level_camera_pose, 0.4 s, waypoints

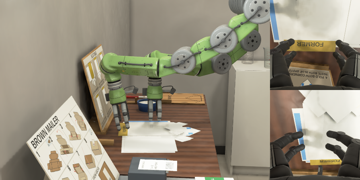R 85 586 1883, 0 100 -1, 1 -1 -100, 53, tips 18 -35 134, 18 35 135, -18 35 135, -18 -35 135. L -49 578 1805, 21 98 0, 1 0 -100, 104, tips 18 60 147, 18 -60 147, -18 -60 147, -18 60 147. Base. Camera 617, 0 24 97, 100 0 0
R521646721500600499501499400053t500500500i500500500m500500500r500500500 L488645701521598500501500400104t500500500i500500500m500500500r500500500 B500500500

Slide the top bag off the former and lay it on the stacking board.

R521653721500600498500498400053m500501500 Lt501501499i500499500
